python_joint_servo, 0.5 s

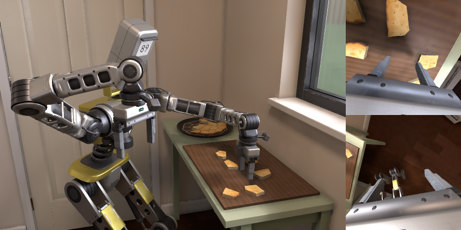R joints -12 125 35 98 -52 102 -146, 358 -345 317, 0 0 -100, -13 -99 0, 110. L joints 78 21 -70 70 -106 100 85, 541 119 60, 0 0 -100, 63 -77 0, 69. Torso joints 274. Base. Camera 815 -972 650, -46 84 -31, 88 47 -2
right.servo_j([-0.204, 2.188, 0.616, 1.711, -0.904, 1.788, -2.541])
right.gripper.move(0.110)
left.servo_j([1.353, 0.361, -1.219, 1.222, -1.855, 1.752, 1.485])
left.gripper.move(0.069)
torso.move(0.274)
base.move(0.000, 0.000, 0.000)

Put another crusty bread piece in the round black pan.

right.servo_j([-0.204, 2.187, 0.616, 1.711, -0.903, 1.788, -2.542])
left.servo_j([1.433, 0.032, -1.259, 0.687, -1.894, 1.652, 1.282])
